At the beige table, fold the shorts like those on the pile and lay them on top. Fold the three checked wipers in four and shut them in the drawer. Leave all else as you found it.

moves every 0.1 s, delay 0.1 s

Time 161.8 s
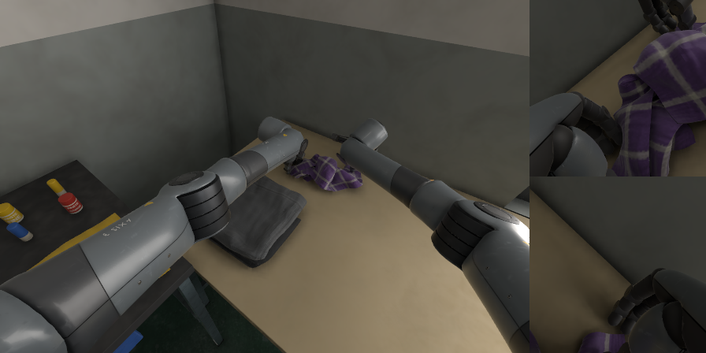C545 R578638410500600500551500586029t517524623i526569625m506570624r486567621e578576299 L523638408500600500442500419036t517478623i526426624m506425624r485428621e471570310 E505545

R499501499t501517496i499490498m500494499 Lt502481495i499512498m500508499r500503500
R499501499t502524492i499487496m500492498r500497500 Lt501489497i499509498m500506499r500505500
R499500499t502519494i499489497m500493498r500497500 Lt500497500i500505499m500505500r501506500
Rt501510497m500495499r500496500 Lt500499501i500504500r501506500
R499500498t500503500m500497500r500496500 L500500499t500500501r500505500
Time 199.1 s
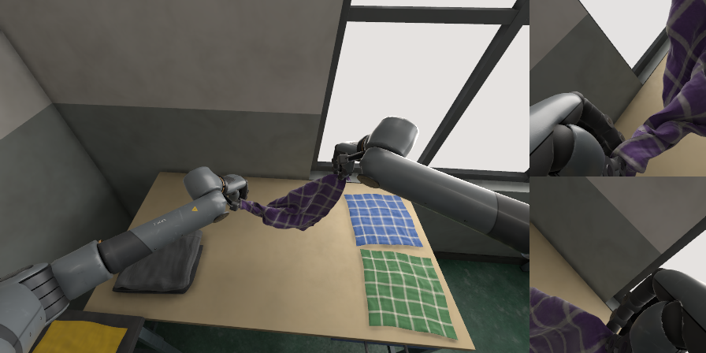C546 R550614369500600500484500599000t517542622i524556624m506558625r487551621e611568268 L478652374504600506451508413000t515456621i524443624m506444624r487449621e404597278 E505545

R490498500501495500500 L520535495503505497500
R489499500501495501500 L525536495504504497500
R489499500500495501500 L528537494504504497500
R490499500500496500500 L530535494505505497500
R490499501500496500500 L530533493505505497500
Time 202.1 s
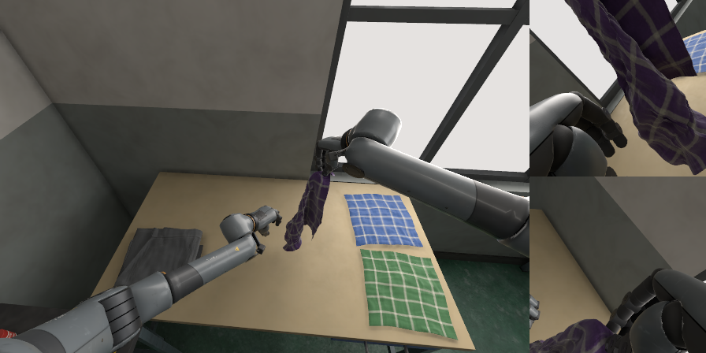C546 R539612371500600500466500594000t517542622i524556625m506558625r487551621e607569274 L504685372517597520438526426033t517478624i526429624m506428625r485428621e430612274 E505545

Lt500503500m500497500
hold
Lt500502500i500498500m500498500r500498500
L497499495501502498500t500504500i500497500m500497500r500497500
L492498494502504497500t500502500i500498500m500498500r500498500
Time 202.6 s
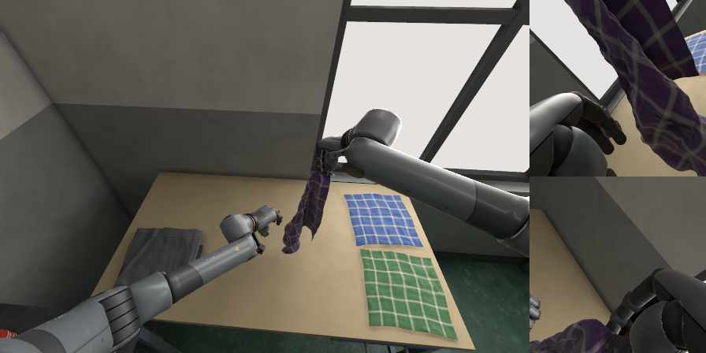C546 R539612371500600500466500594000t517542622i524556625m506558625r487551621e607569274 L504685372517597520437526427041t517482624i526424625m506424625r485424621e430612274 E505545

L485498493503505496500t500505500i500495500m500495500r500495500
L479496492503505496500t500502500i500498500m500498500r500498500
L472495490503505496500t500506500i501494500m500494500r499494500
L467494489503505497500t500502500i500498500m500498500r500498500
L463493489503505497500t500507500i501494500m500494500r499494500
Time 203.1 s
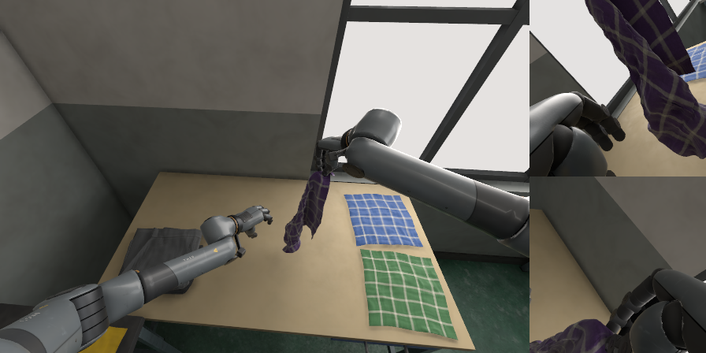C546 R539612371500600500466500594000t517542622i524556625m506558625r487551621e607569274 L490682369525594524433535435054t516488624i527418625m506418625r484417621e414607274 E505545

L461492489503505496500t500502500i500499500m500498500r500499500
L458492489502505496500t500507500i501494500m500494500r499494500
L460492489502504496500i500495500m500495500r500495500
L475495491
L493499493500501499500i500498500m500498500
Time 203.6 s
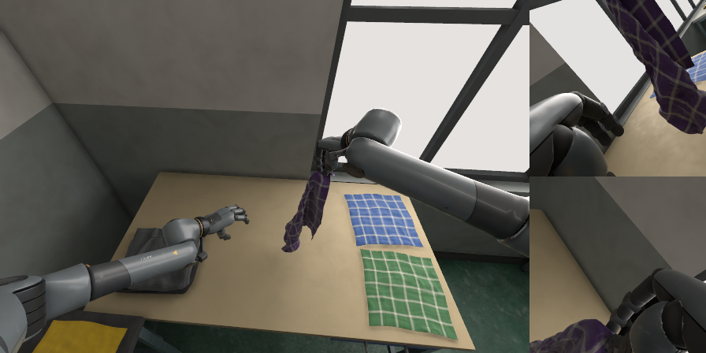C546 R539612371500600500466500594000t517542622i524556625m506558625r487551621e607569274 L471677366532591527431542441067t516495624i527411625m506411625r484411621e399597273 E505545

Lr500499500
hold
L502501497
hold
L501501496
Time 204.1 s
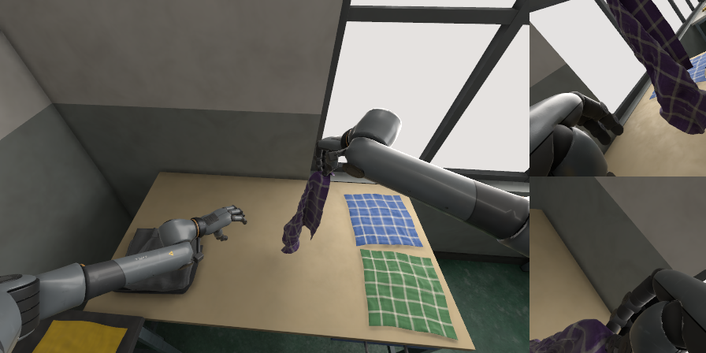C546 R539612371500600500466500594000t517542622i524556625m506558625r487551621e606569274 L470677366533591527430542442069t516496624i527410625m506410625r484410621e397595273 E505545

L502501496
hold
hold
hold
hold
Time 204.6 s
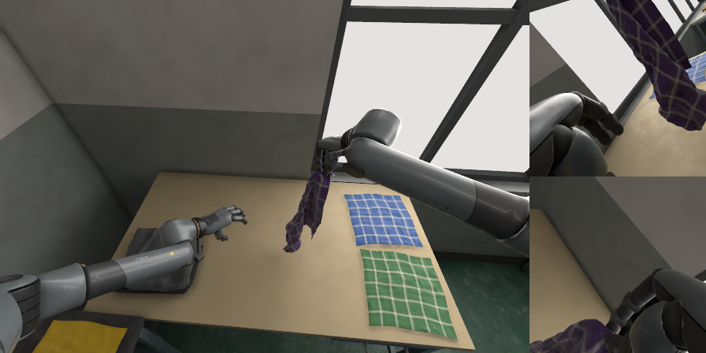C546 R539612371500600500466500594000t517542622i524556625m506558625r487551621e607569275 L471677366533591527430542442069t516496624i527410625m506410625r484410621e398595273 E505545

hold
hold
hold
hold
hold
hold
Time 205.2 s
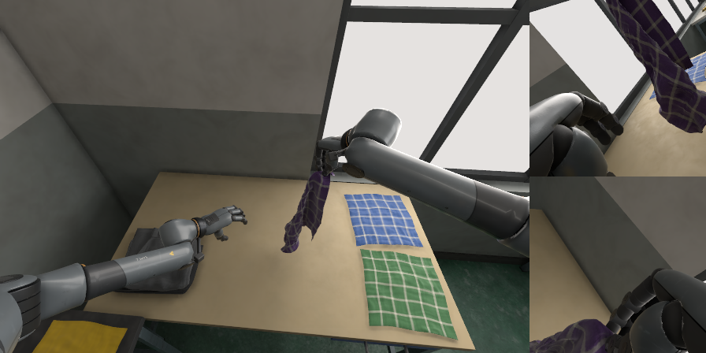C546 R539612371500600500466500594000t517542622i524556625m506558625r487551621e607569275 L471677366533591527430542442069t516496624i527410625m506410625r484410621e398595273 E505545

hold
hold
hold
hold
hold
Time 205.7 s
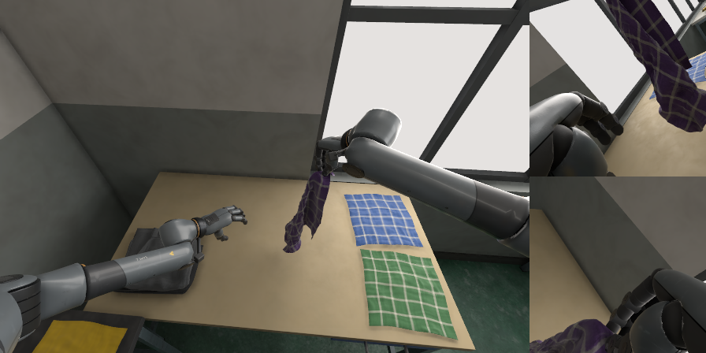C546 R539612371500600500466500594000t517542622i524556624m506558625r487551621e607569275 L471677366533591527430542442069t516496624i527410625m506410625r484410621e398595273 E505545

hold
R495496498500503500500 L500498493497497497500i500501500m500501500r500501500
R489492499500506500500 L498496488493494494500t500498500i500502500m500502500r500502500
R485491499501507500500 L497495486492492493500t501496500m500501500
R485492499501507500500 L497495487492491493500t500498500i500502500m500502500r500502500
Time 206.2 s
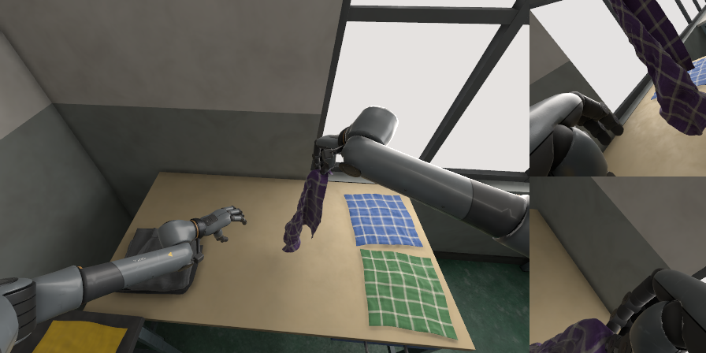C546 R537611371500600500470500596000t517542622i524556625m506558625r487551621e605569276 L470676364535590524435542437068t516496624i527411625m506411625r484411621e396595271 E505545

R486491499500507500500 L498495487492492492500t500498500i500502500
R487491499500507500500 L499495487492492493500t500494500i500505500m500503500r500502500
R489493499500508500500 L500495488492492493500t500499500i500501500m500501500r500502500
R489493499500508500500e483497516 L501496489492492493500t500495500i500503500m500502500r500503500
R489492499500507500500 L500495489492492493500t500501500i500501500r500502500
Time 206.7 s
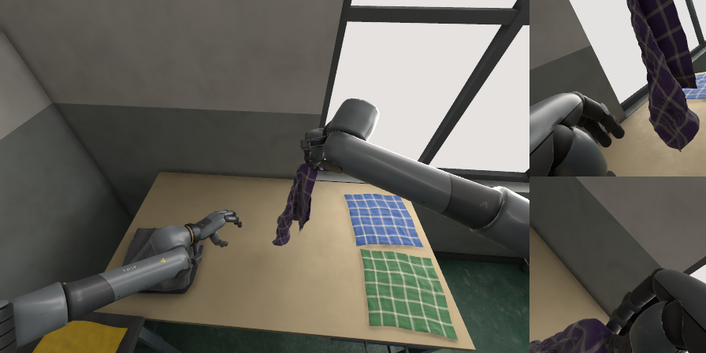C546 R530606372500600500484500599000t517542622i524556625m506558625r487551621e600570281 L469673359544588516451539422059t517490624i527416625m506414625r484414621e393597263 E505545

R489493499500507500500 L500495489492492493500t500499500m500503500r500502500
R489494498500508500500 L501495490492492493500t500501500
R490494498501508500500 L502495491492492493500t500499500i500501500m500502500r500502500
R491493499501507500500 L502496491492492493500t500497500i500502500
R491494499500507500500 L501496491492492493500t500499500i500502500m500502500r500502500
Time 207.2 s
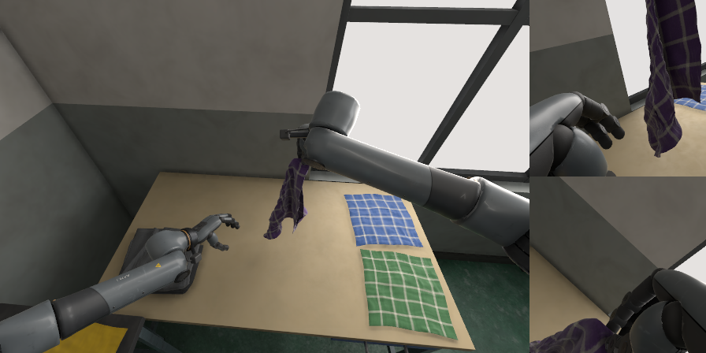C546 R524602373500600501498499600000t517542622i524556624m506558625r487551621e595569286 L469671355553584511468532411056t517490624i527417625m506417625r484416621e392600256 E505545

R492495499500507500500 L501496492493492493500t500497500i500502500
R492495499500507500500 L501496493493492493500t500493500i500504500m500503500r500502500
R492495498500508500500 L502497494492492493500t500499500i500501500m500501500r500502500
R493495498500508500500 L502496494493491492500t500495500i500504500m500503500r500502500
R494496499500507500500 L502497494496491491500t500502500i500501500m500501500
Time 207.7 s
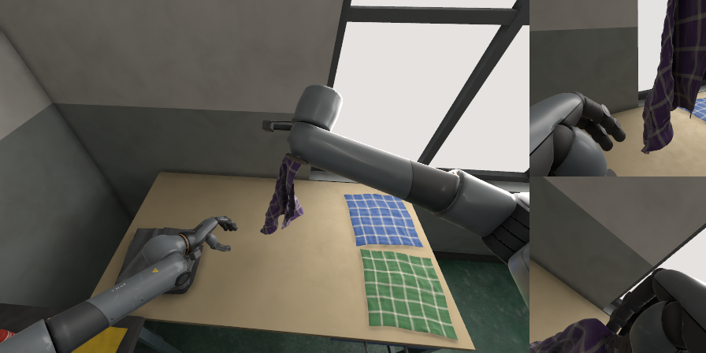C546 R519599373500600500512500599000t517542622i524556624m506558625r487551621e589568290 L469668352563578508486521403048t517484624i527420625m506419625r484419621e394604248 E505545

R495496499500507500500 L502497494499490490500t500501500r500501500
R495497498500507500500 L503497495500490490500
R496497498500508499500 L504497494501490490500m500501500r500501500
R496498498500508499500 L505497495501490490500
R497498498500507500500 L506498495501489490500t500499500r500501500
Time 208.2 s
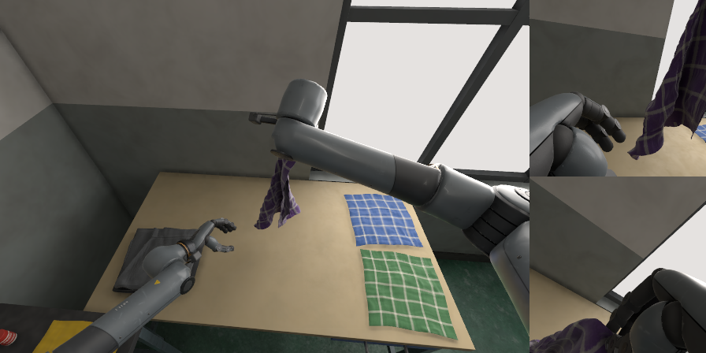C546 R516597373500600500526500597000t517542622i524556624m506558625r487551621e584568293 L470666350574565517507518402047t517485624i526422625m506421625r485421621e402611236 E505545

R498499498500507500500 L507498496501489490500i500501500m500501500r500501500
R499499498501508500500 L508497496501490490500i500501500r500502500
R499499498501507500500 L509497496501490490500t500496500i500503500m500502500r500501500
R499500498500506500500 L509498496501489490500t500499500i500501500m500501500r500501500
R500500498500504500500 L510499497500489490500
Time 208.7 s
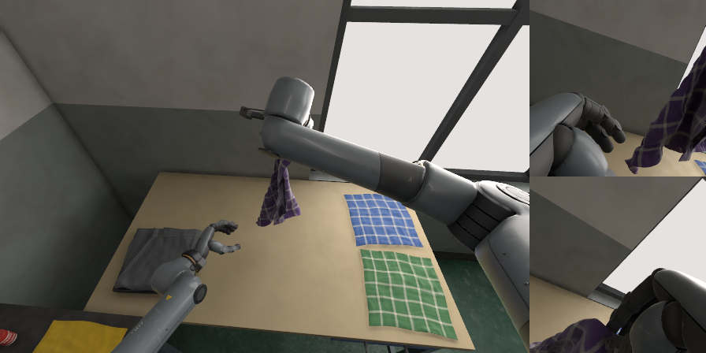C546 R515596374500600501539499592000t517542622i524556624m506558625r487551621e579568295 L474664349580550533529516406044t517484624i526423625m506422625r485422621e418618225 E505545

R500500497500502500500 L510498497500490490500t500500499i500501500m500501500r500501500
L511498498501490490500t500499500i500501500
L512498498501490490500r500501500
L512498498501489490500r500501500
L512499498501490490500
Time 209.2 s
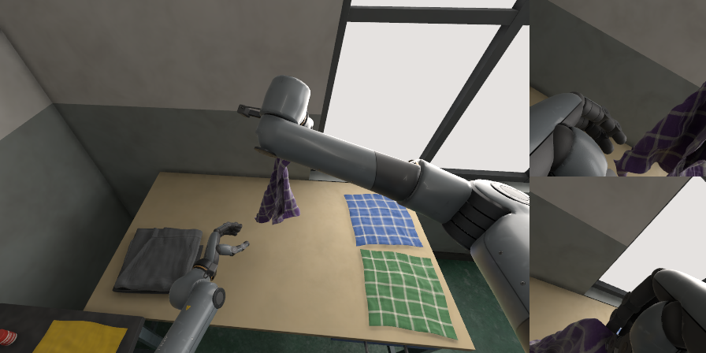C546 R515596373500600501543499590000t517542622i524556624m506558625r487551621e578568296 L479662349580535549549509413042t517482624i526424625m506424625r485423621e437621218 E505545

L508499498500494494500
L502500498500498498500
hold
hold
L500500499r500501500
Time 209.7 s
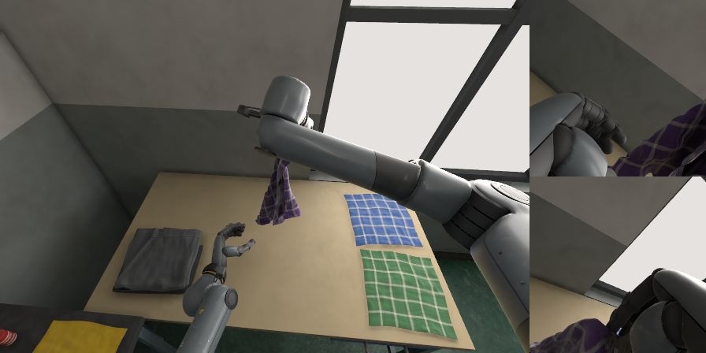C546 R514596373500600500542499591000t517542622i524556624m506558625r487551621e578568296 L482661349578527557558504418041t517482624i526424625m506424625r485424621e446621215 E505545

L505499499500496496500i500501500m500501500
L510499499501492493500
L509499498501494494500e520500510
Le508502511
L500500499
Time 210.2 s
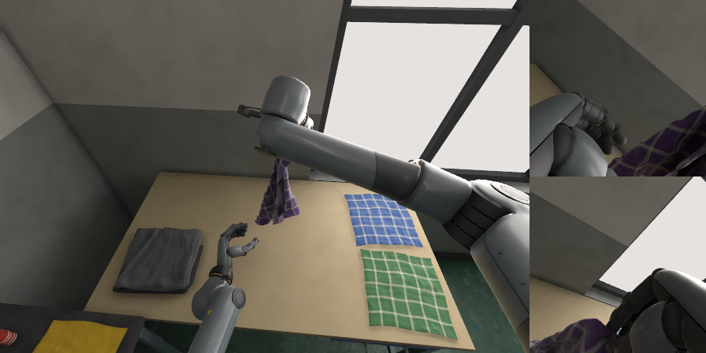C546 R515596373500600500542499591000t517542622i524556624m506558625r487551621e578568296 L485661349575521562564500423041t517482624i526425625m506425625r485425621e452620215 E505545

hold
hold
hold
hold
hold
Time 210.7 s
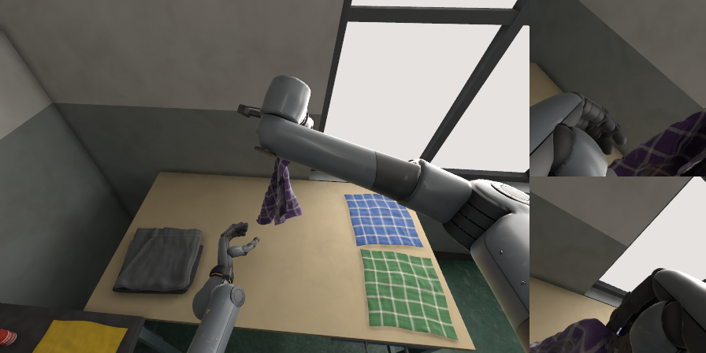C546 R515596373500600500542499591000t517542622i524556624m506558625r487551621e578568296 L485661350575520562564500423040t517482624i526425625m506425625r485425621e453620215 E505545

hold
hold
hold
hold
hold
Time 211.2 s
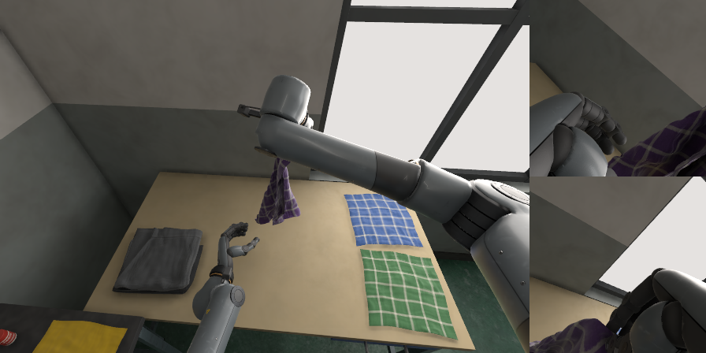C546 R515596373500600500542499591000t517542622i524556624m506558625r487551621e578568296 L485661350575520562564500423040t517482624i526425625m506425625r485425621e453620215 E505545

hold
hold
hold
hold
hold
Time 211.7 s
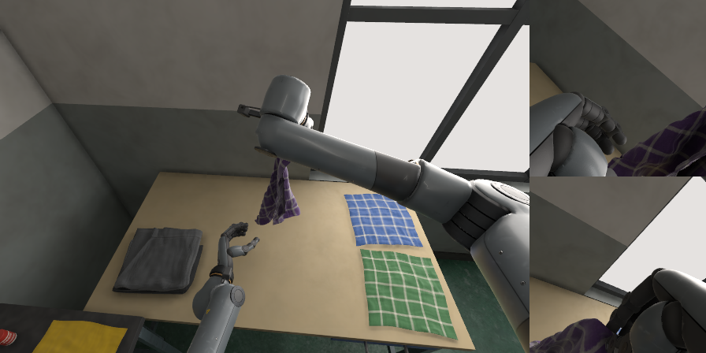C546 R515596373500600500542499591000t517542622i524556624m506558625r487551621e578568296 L485661350575520562564500423040t517482624i526425625m506425625r485425621e452620215 E505545

hold
hold
hold
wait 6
L507506505t500499500i500501500m500501500r500501500e504504520
L513512511t500494499i500503499m500502499r500502500e502506529
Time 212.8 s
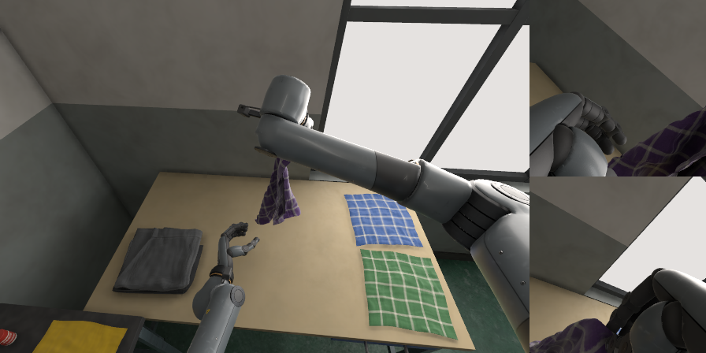C546 R515596373500600500542499591000t517542622i524556624m506558625r487551621e578568296 L485661350575520562564500423040t517482624i526425625m506425625r485425621e452620215 E505545

L516512513t500498500i500502500m500502500e500507533
L516512513t500497500i500502500r500502500e498506534
L516510512t500500501m500501500e498505535
L515509512t500497500r500502500e498504535
L514507511t500493499i500503500m500503500e498503535
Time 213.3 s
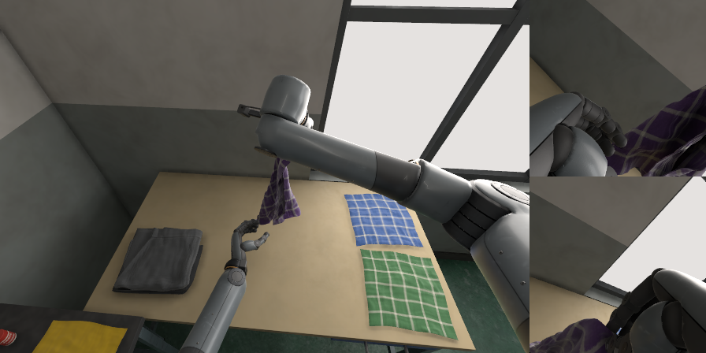C546 R515596373500600500542499591000t517542622i524556624m506558625r487551621e578568296 L495666357575520562564500423034t517478624i526428624m506427624r485427621e449622225 E505545

L514506511t500498499i500499500m500500501r500502500e497501536
L514506510t500496499i500502500m500501500e497500536
L513506510t500502500m500502499r500502500e498499537
L513504510t500498500m500502499e499498536
L512502508t500502501m500502500e500497534
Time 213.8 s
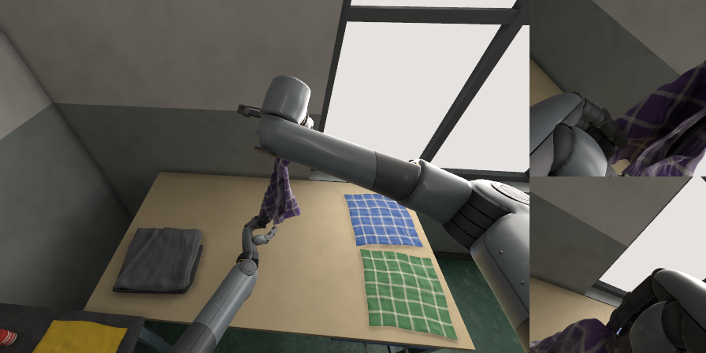C546 R515596373500600501542499591000t517542622i524556624m506558625r487551621e578568296 L502669364575520562564500423028t517474623i526430624m506430624r485430621e446623238 E505545

L507501504t500499500i500501500m500500501e502497526
L502501500t500502500m500501500e503498518
Lt500501500e503498514
hold
R500500498
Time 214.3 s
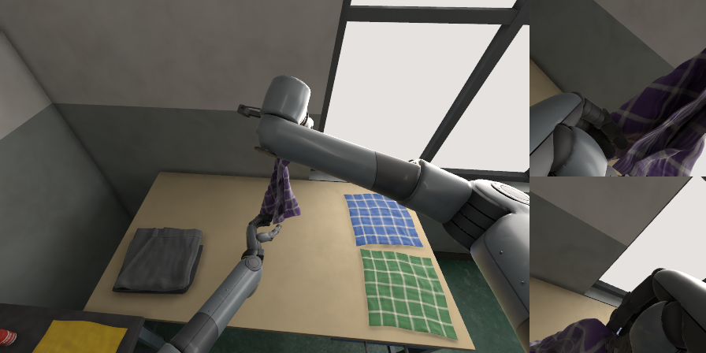C546 R515596373500600500542499591000t517542622i524556624m506558625r487551621e578568296 L505670366575520562564500423027t517475623i525431624m506431624r485431621e445623244 E505545

hold
hold
L499499499
hold
hold
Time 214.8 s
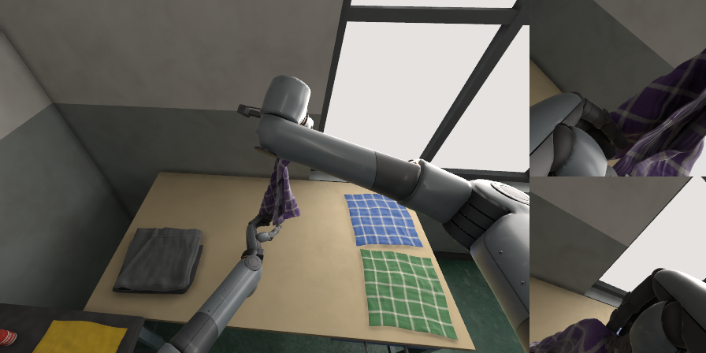C546 R515596373500600500542499591000t517542622i524556624m506558625r487551621e578568296 L504670366575520562564500423028t517475623i525431624m506431624r485431621e445623243 E505545

hold
hold
hold
hold
L503500498t500497500i500503500m500503500r500503500
L505501499t500496499i500502500m500501500r500505500e502497520
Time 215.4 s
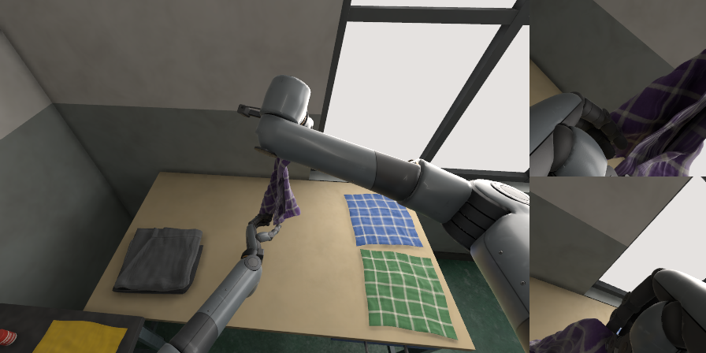C546 R515596373500600500542499591000t517542622i524556624m506558625r487551621e578568296 L504670366575520562564500423028t517475623i525431624m506431624r485431621e445623243 E505545

L504501499t500499500m500501500r500502500e501497520
Lt500499500r500504500e502498516
Lt501490498i500506499m500503500
Lt500500501i500501500m500501500r500501500
Lt500498500i500501500r500502500
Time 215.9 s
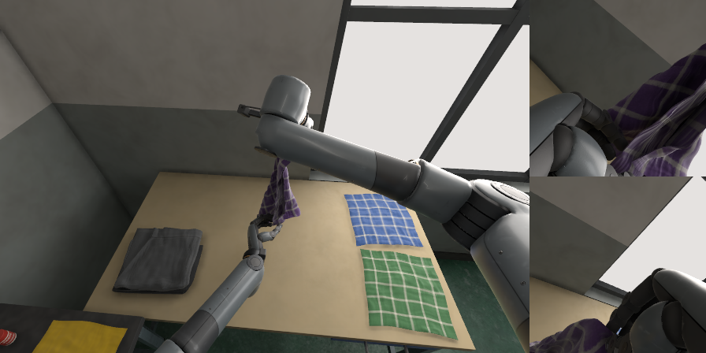C546 R515596373500600500542499591000t517542622i524556624m506558625r487551621e578568296 L506670367575520562564500423020t517470623i525435624m506433624r486436621e444623245 E505545

Lt501492498i500504499m500503499r500503500
Lt501485496i499508498m500505499
Lt500502501i500500501m500501501r500500499
Lt499506502i500497501m500499501r500501500
Lt500499500i500501500m500501500r500503500
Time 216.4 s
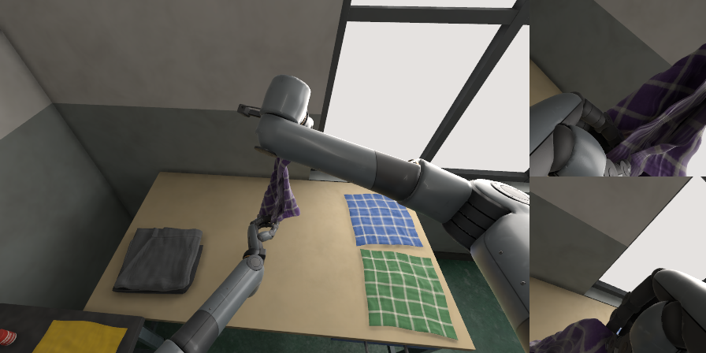C546 R515596373500600500542499591000t517542622i524556624m506558625r487551621e578568296 L506670367575520562564500423005t518460621i525441623m506437624r486439621e444623245 E505545

L500499498t500501501i500502500m500504500r500501500
Lt500495498i500503499m500502499r500502500
Lt499503501i500499501m500501500r500499500
Lt500500501i500499500r500503500
Lt501493498i500504499m500503499
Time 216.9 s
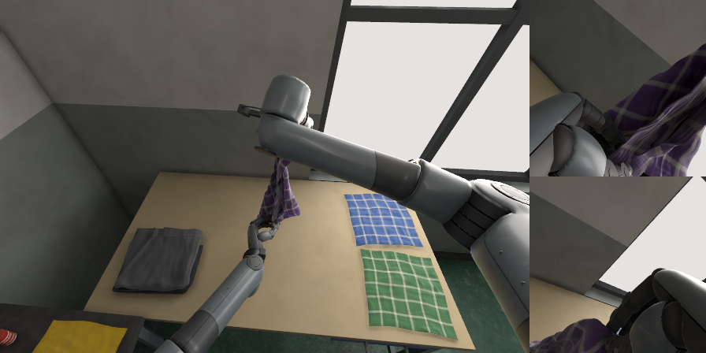C546 R515596373500600500542499591000t517542622i524556624m506558625r487551621e578568296 L506670367575520562564500423006t517463622i525441624m506439624r486441621e444623245 E505545

Lt500499501i500503501m500504501r500501500
Lt500495499i500503500m500501500r500501500
Lt501489496i500506498m500503499r500502500
Lt501486495i499508497m500504498r500504500
Lt502487495i499508497
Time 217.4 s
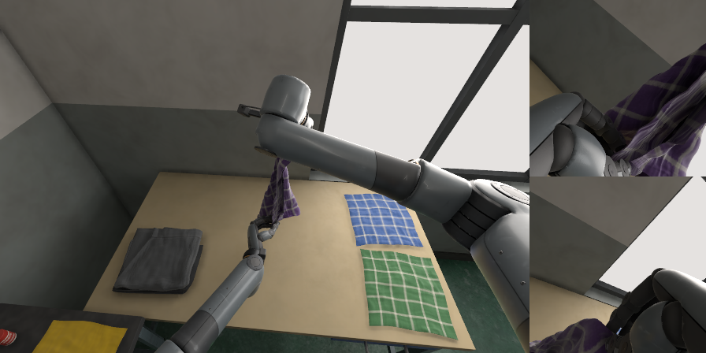C546 R515596373500600500542499591000t517542622i524556624m506558625r487551621e578568296 L506670367575520562564500423000t517458622i524444624m506442624r487444621e444623245 E505545

Lt503480491i499513495m500506498
Lt504480490i499514494
Lt504480490
Lm500506497r500501500
hold
Li499514494
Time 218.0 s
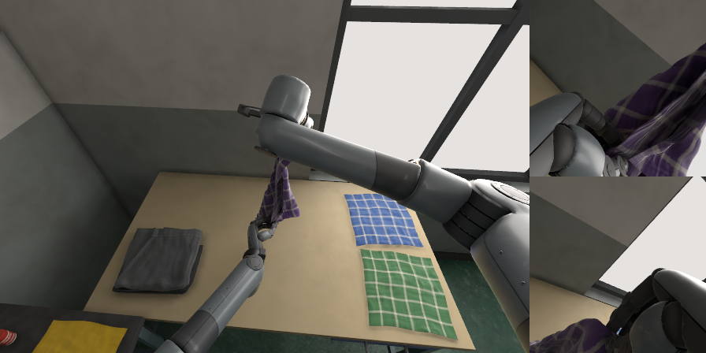C546 R515596373500600500542499591000t517542622i524556624m506558625r487551621e578568296 L506670367575520562564500423000t516455621i524444624m506444623r487447621e444623245 E505545

hold
hold
Lt504480491
hold
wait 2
L496497495i499515494e499498509
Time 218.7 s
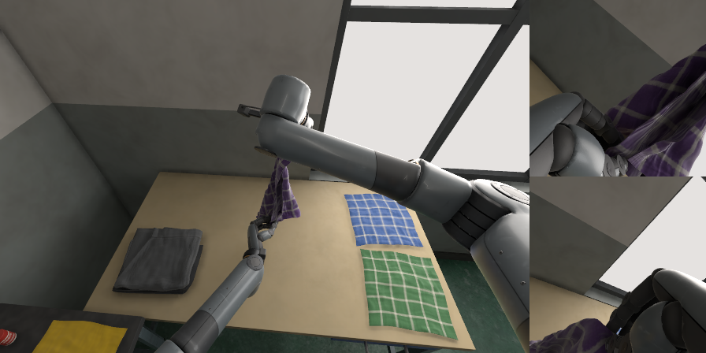C546 R515596373500600500542499591000t517542622i524556624m506558625r487551621e578568296 L506670367575520562564500423000t515454621i524444624m506444623r487448621e444623245 E505545

L493493492e495499504
L491492490e492500502
L490491491t505480490e491500503
L490491491m500507497r500501500e490499504
L491492491e489499505
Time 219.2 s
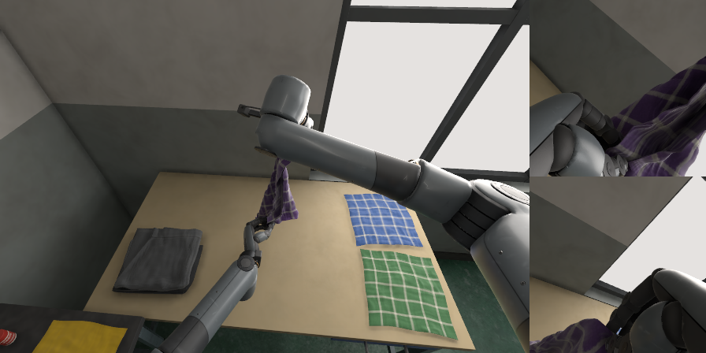C546 R515596373500600500542499591000t517542622i524556624m506558625r487551621e578568296 L503667364575521562564500423000t515454621i524444624m506444623r487448621e440623241 E505545

L492492491e489499507
L492493492e489499507
L495495494e495499510
L498498497500500500500
hold
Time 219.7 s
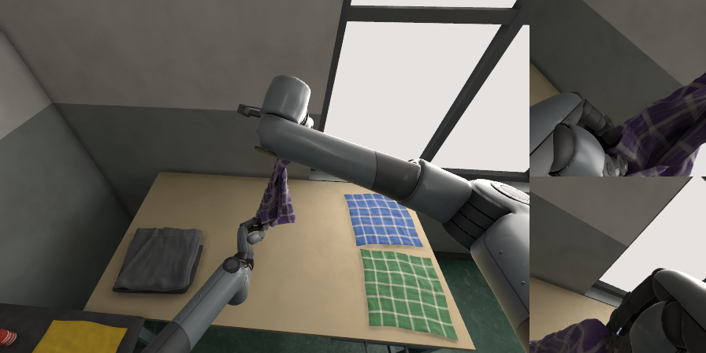C546 R515596373500600500542499591000t517542622i524556624m506558625r487551621e578568296 L498663360575521562564500423000t515454621i524444624m506444623r487449621e432623237 E505545

hold
hold
hold
hold
hold
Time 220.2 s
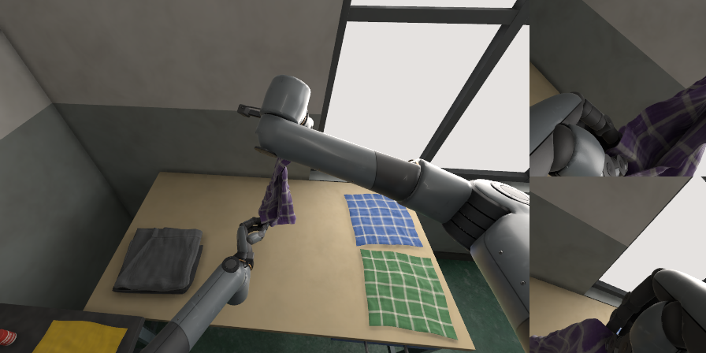C546 R515596373500600500542499591000t517542622i524556624m506558625r487551621e578568296 L498663360575521562564500423000t515454621i524444624m506444623r487449621e432623237 E505545

hold
hold
hold
hold
hold
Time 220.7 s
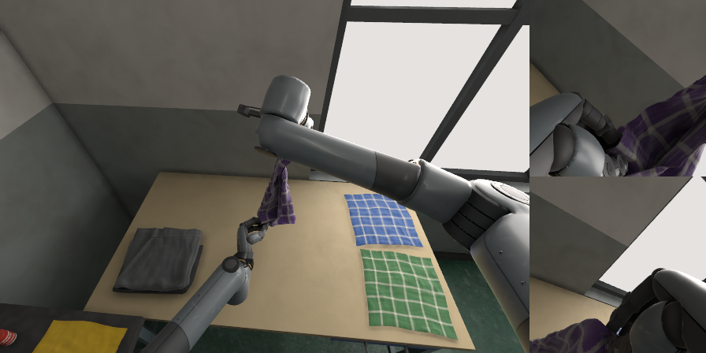C546 R515596373500600500542499591000t517542622i524556624m506558625r487551621e578568296 L498663360575521562564500423000t515454621i524444624m506444623r487449621e432623237 E505545

hold
hold
hold
hold
hold
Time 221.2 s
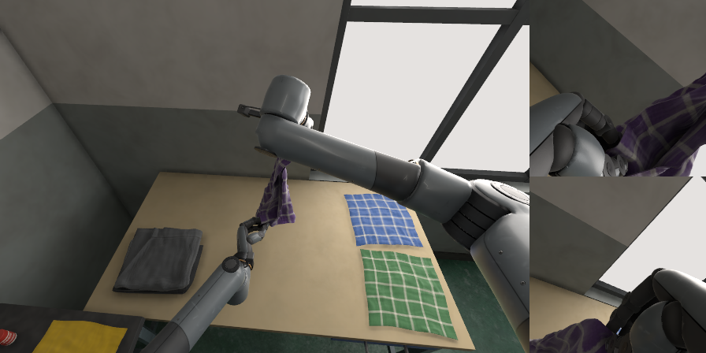C546 R515596373500600500542499591000t517542622i524556624m506558625r487551621e578568296 L498663360575521562564500423000t515454621i524444624m506444623r487449621e432623237 E505545

hold
hold
hold
hold
hold
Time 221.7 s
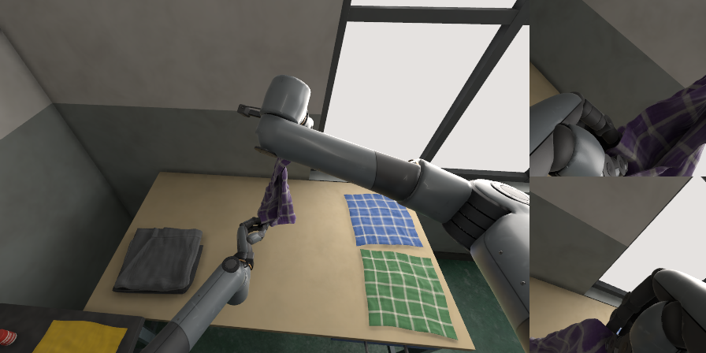C546 R515596373500600500542499591000t517542622i524556624m506558625r487551621e578568296 L498663360575521562564500423000t515454621i524444624m506444623r487449621e432623237 E505545

hold
hold
hold
hold
R503501497500499500500 L498501499503505500500e495498519
R505501497500498500500 L495501499506510501500
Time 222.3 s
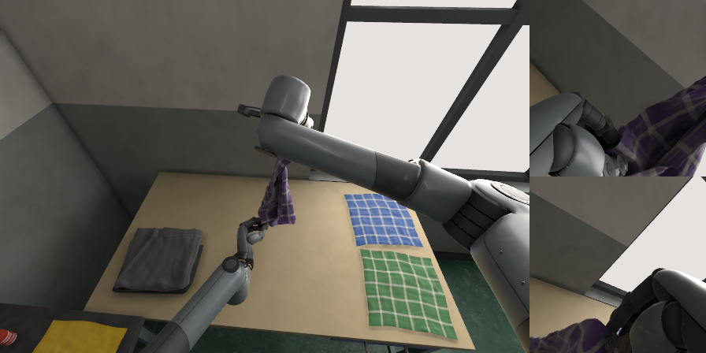C546 R515596373500600500542499591000t517542622i524556624m506558625r487551621e578568296 L498663360576520562563500423000t515454621i524444624m506444623r487449621e432623237 E505545

R506502497500498500500 L493500500507512501500
R507502496500498500500 L493500500507511501500
R508502496500498500500 L493499500506511502500
R508502496500498501500 L493498499505512502500
R509503496500498501500 L492498499505512502500
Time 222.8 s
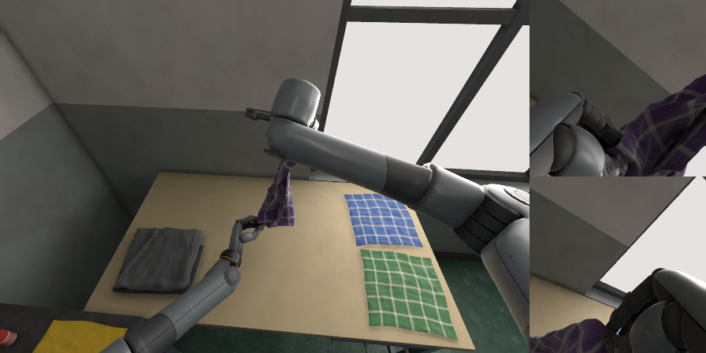C546 R518597373500600501539499592000t517542622i524556624m506558625r487551621e582569294 L495662360587516547545511412000t515454621i524444624m506444623r487449621e421619246 E505545

R510503495500498500500 L491497500504512503500
R510504495500498500500 L492497500503512504500
R510504495500498500500 L492496499503512504500
R510504495500498500500 L491496499503511504500
R511505495500498500500 L491495500503511505500
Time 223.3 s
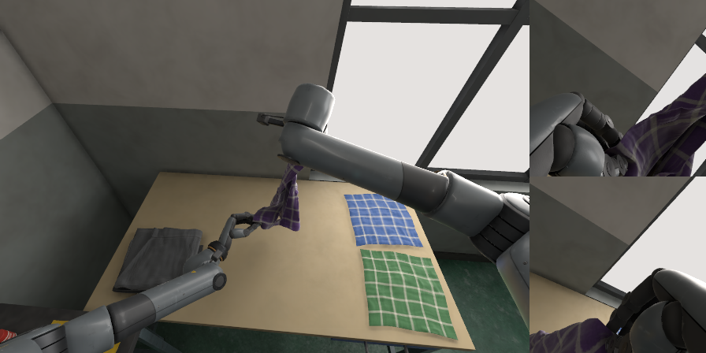C546 R523598371500600501535499594000t517542622i524556624m506558625r487551621e587570291 L491661361594519528524520405000t515454621i524444624m506444623r487449621e408611259 E505545

R511506494500498500500 L492494500502511505500
R511506494500498500500 L492494500501510506500
R511506494500498500500 L492494499501509507500
R511507494500498500500 L492493499501509507500
R511507494500498500500 L491492499500509507500
